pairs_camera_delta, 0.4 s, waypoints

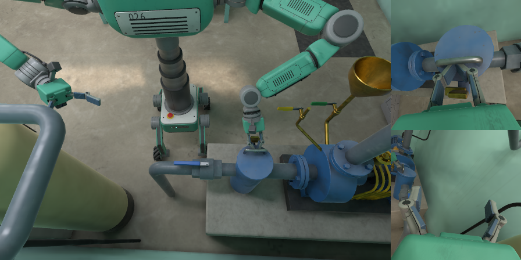R -332 -49 603, 77 58 -25, -58 48 -66, 116. L 242 76 839, 21 92 33, -98 18 12, 0. Base. Camera 1553, -4 -46 -89

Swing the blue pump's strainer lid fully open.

R: position x=+0 y=+0 z=+0 | L: position x=-3 y=+12 z=-54 rotation rx=+6.1 ry=+0.0 rz=-0.8 grip=+1 | base forward=+0 left=+0 turn_left=+0.0
